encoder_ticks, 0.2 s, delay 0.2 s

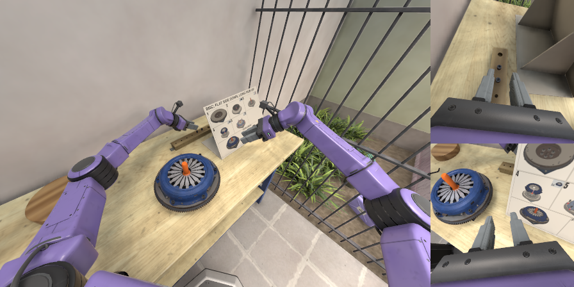R joints 82 30 110 72 93 81 -73, 616 -21 1029, 5 76 -64, 100 -6 0, 32. L joints 77 39 106 51 98 54 -59, 768 261 943, 60 -53 -60, -66 -75 1, 32. Torso joints 704. Base. Camera 132 16 1426, 72 14 -68, 19 -98 0
2987,2388,3294,2864,3101,2969,1212,32,2928,2493,3253,2633,3159,2662,1380,32,704,0,0,2048

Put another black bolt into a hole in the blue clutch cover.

2987,2387,3294,2864,3102,2969,1211,32,2915,2418,3278,2510,3198,2677,1271,32,704,0,0,2048
